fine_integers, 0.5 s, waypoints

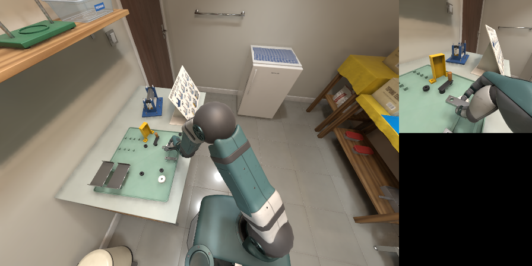R 391 468 85, -13 58 -80, 98 22 0, 5, tips 15 32 124, 16 60 126, 6 44 64. Base. Camera 12 188 804, 59 13 -80, 21 -98 0
39146,46821,8516,-16185,-20216,-5338,516,1523,3198,12396,1600,6007,12572,640,4422,6404,0,0,0

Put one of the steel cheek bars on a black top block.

41713,57622,13955,-15358,-20805,-5108,0,1608,4118,12165,1715,4915,12178,637,4496,6253,-1,0,0
